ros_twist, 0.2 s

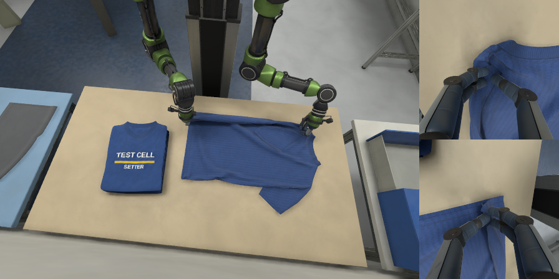R 289 -70 74, -35 0 -94, -94 -1 35, 0, tips 0 -6 144, 12 7 146, -12 7 146. L 261 526 21, 0 0 -100, 100 -5 0, 4, tips 0 11 145, 12 -9 147, -12 -10 147. Base. Camera 770 87 942, -39 -4 -92, -13 99 1

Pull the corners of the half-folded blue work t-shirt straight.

right_twist: {linear: {x: 0.050, y: -0.001, z: -0.063}, angular: {x: -0.01, y: 0.14, z: 0.00}}
right_gripper: {position: 0.000}
right_thumb: {thumb_x: 0.000, thumb_y: 0.000, thumb_z: 0.000}
right_index: {index_x: 0.000, index_y: 0.000, index_z: 0.000}
right_middle: {middle_x: 0.000, middle_y: 0.000, middle_z: 0.000}
left_twist: {linear: {x: 0.001, y: 0.013, z: 0.000}, angular: {x: 0.02, y: 0.01, z: 0.02}}
left_gripper: {position: 0.008}
left_thumb: {thumb_x: 0.000, thumb_y: 0.000, thumb_z: 0.000}
left_index: {index_x: 0.000, index_y: 0.000, index_z: 0.000}
left_middle: {middle_x: 0.000, middle_y: 0.000, middle_z: 0.000}
cmd_vel: {linear: {x: 0.000, y: 0.000}, angular: {z: 0.00}}
